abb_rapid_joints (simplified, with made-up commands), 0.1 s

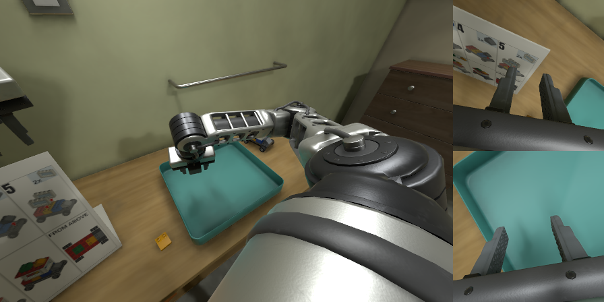R joints 56 60 -62 132 -129 103 96, 392 -264 884, 35 -24 -91, -56 -83 0, 55. L joints 104 11 -79 80 -102 101 75, 522 13 1079, 39 6 -92, 14 -99 0, 30. Torso joints 361. Base. Head -50 40. Camera 95 -65 1243, 49 -58 -64, -76 -64 0
T_ROB_R: MoveAbsJ [56.1,59.7,-61.9,132.4,-128.7,103.4,96.2], v10, fine, tool0;
T_ROB_R: g_MoveTo 55.2;
T_ROB_L: MoveAbsJ [103.6,10.5,-78.6,79.8,-102.5,100.8,74.6], v10, fine, tool0;
T_ROB_L: g_MoveTo 30.2;
Set_torso [360.8];
Set_base [0.0,0.0,0.0];
Set_head [-49.9,40.2];

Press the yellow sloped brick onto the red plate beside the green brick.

T_ROB_R: MoveAbsJ [54.8,52.4,-65.9,134.9,-133.1,104.8,96.5], v400, fine, tool0;
